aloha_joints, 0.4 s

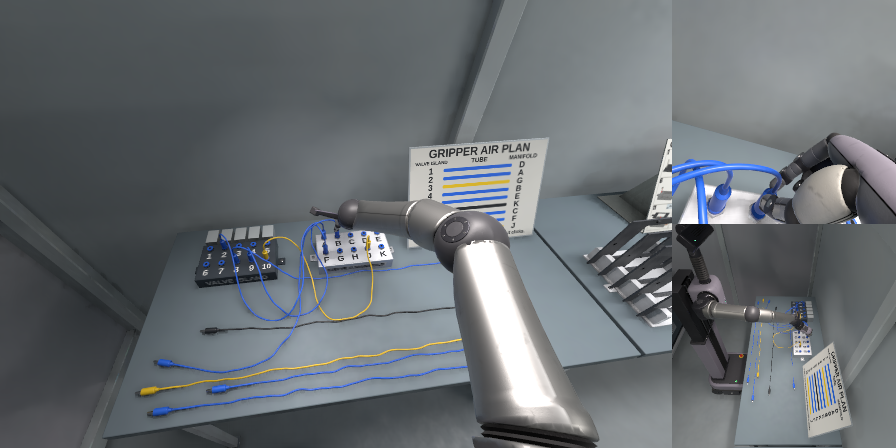R joints 99 15 43 62 74 30 -77, 690 -74 89, 15 31 -94, 90 -43 0, 0, tips 13 30 104, 13 48 105, 5 37 62, -8 34 55. Torso joints 824. Base. Camera 132 -10 679, 69 -7 -72, -11 -99 0
[1.721, 0.265, 0.750, 1.080, 1.295, 0.523, -1.348, 0.00, 0.013, 0.030, 0.104, 0.013, 0.048, 0.105, 0.005, 0.037, 0.062, -0.008, 0.034, 0.055, 0.824, 0.000, 0.000, 0.000]

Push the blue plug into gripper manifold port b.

[1.657, 0.236, 0.745, 1.008, 1.292, 0.495, -1.352, 0.00, 0.013, 0.036, 0.102, 0.014, 0.043, 0.103, 0.005, 0.037, 0.060, -0.008, 0.034, 0.053, 0.824, 0.000, 0.000, 0.000]
